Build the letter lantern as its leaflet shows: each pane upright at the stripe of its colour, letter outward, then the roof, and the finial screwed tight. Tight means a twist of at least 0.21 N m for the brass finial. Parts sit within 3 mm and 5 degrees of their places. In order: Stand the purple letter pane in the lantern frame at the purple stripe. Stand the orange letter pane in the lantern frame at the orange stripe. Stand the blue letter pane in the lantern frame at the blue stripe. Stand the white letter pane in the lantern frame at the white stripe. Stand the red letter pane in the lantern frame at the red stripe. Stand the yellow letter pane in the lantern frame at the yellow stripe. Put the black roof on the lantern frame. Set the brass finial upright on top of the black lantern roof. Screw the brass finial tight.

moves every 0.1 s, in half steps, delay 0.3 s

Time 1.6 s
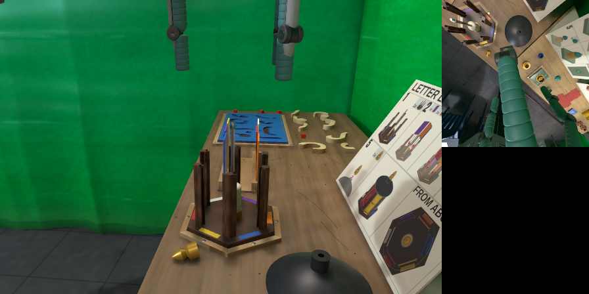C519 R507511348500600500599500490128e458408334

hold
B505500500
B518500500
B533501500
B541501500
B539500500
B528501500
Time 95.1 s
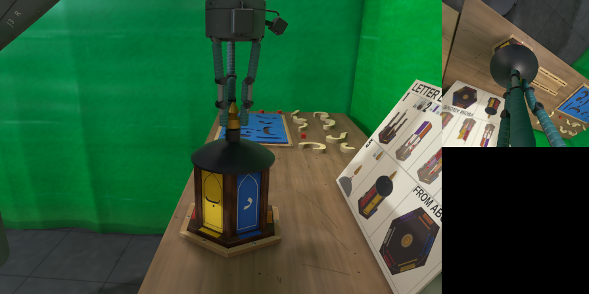C519 R504538404499600498411500546027e451470384

R501500499500522500500
hold
hold
R501500499500500500510
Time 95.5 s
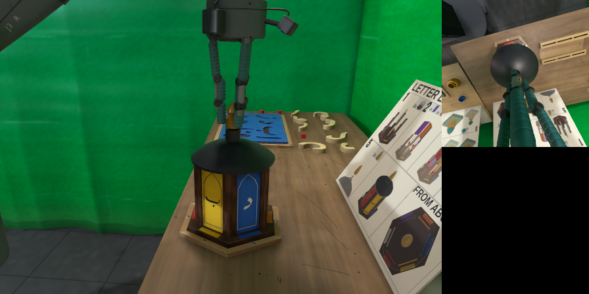C519 R504538404498600499462500592027e452472384

R501500499500500500509
hold
hold
hold
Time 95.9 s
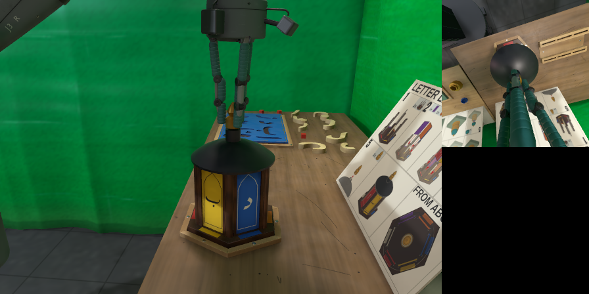C519 R504538404498600499464500593027e452472384

hold
R499500501500474500500
R500500500500426500500
R500500500499396501500
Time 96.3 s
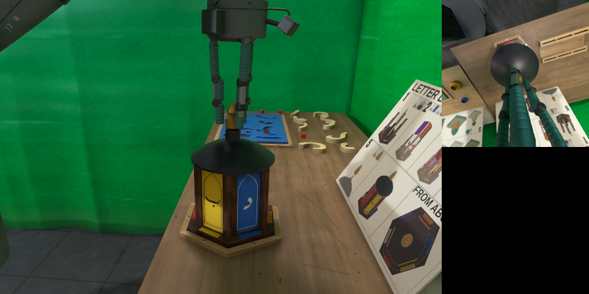C519 R504538404498600499464500593036e452472384

R500500500500388500500
R500500500500386500500
R500500500500386500500
R501500501500386500500e491492498
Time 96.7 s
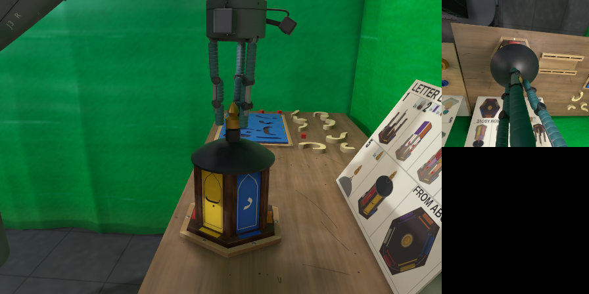C519 R504538404499600498425500566036e451470384

R501500499500386500500
R500500500501386501500
R500500500500388503500
R500500500499388501500
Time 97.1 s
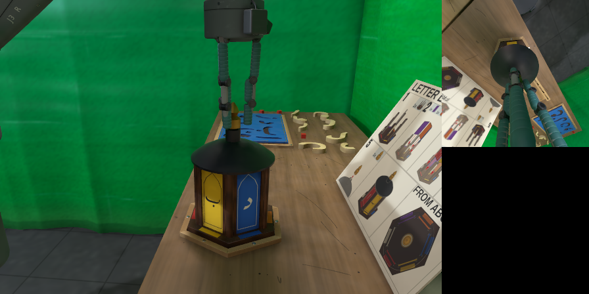C519 R504539404501600498401501485036e449468383

R500500500500386500500
R499498501501386501500
R500498500501386501500
R503500500501386501500
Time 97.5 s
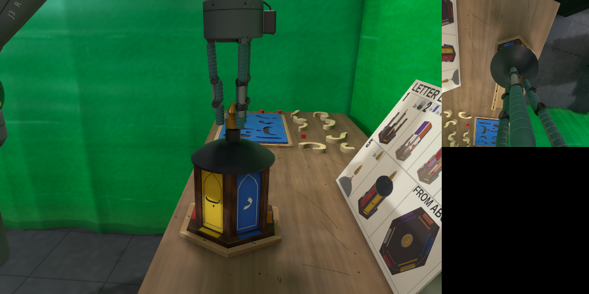C519 R505539404502600499448500415036e449465382

R500502500500386500500e505498497
R499500501500386500500
R499498501500388500500
R501500499499388501500
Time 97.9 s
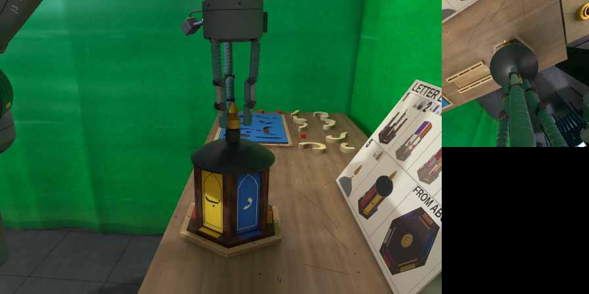C519 R505538404502600502533501405036e449462381

R501502499499386501500
R500500500500386503500
R497500500501386501500
R499500499500386500500
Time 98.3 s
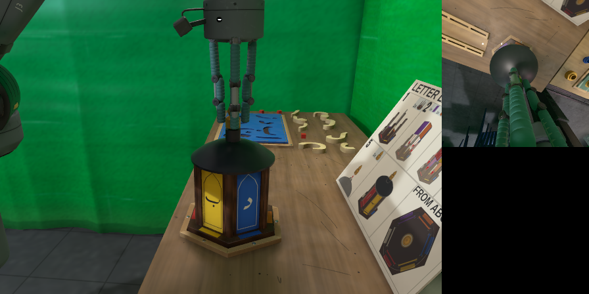C519 R505538404501600502593500464036e450461380

R500500500500386500500
R500500500499414501500
R500500500500460500500
R500500500
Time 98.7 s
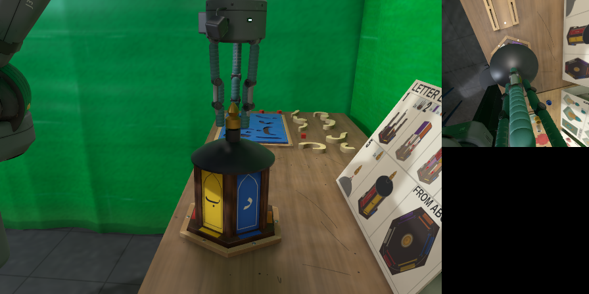C519 R504538404499600502587500549036e452459378

hold
hold
R500500500500500500485
hold
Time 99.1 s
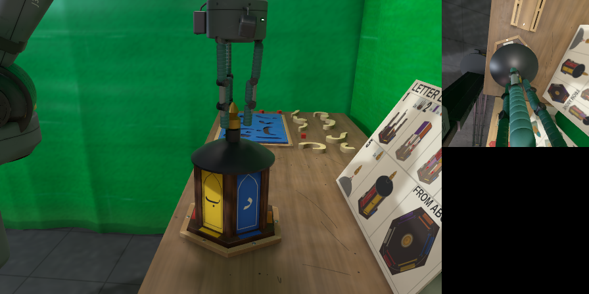C519 R504538404498600501561500579036e453459378

hold
hold
hold
hold
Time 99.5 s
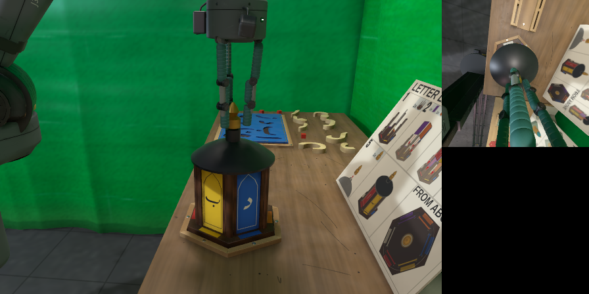C519 R504538404498600501561500579032e453459378

R500500500500526500500e499506507
R501500501500572500500
R501500501500602500500
R501500501500612500500
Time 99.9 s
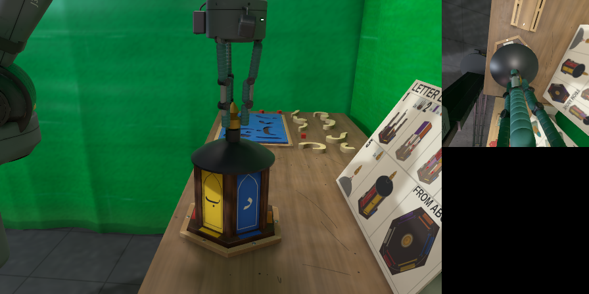C519 R504538404498600501562500579027e453459378

R501500501500612500500
R501500501500612500500
R501500501500612500500
R501500501500612500500
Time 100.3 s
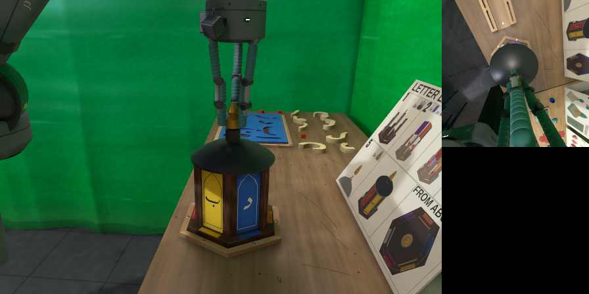C519 R504538404499600502598501522027e451460379

R503500500499612499500
R503500500499614499500
R503500500500614497500e495512509
R503500500500612497500
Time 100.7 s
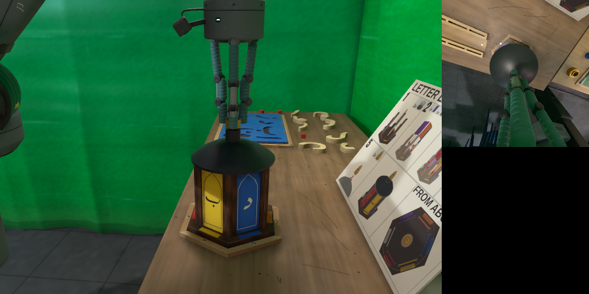C519 R504538404500600502580501441027e450461380

R503500500500612497500
R503500500500612497500
R503500500500612497500
R503500500500612497500
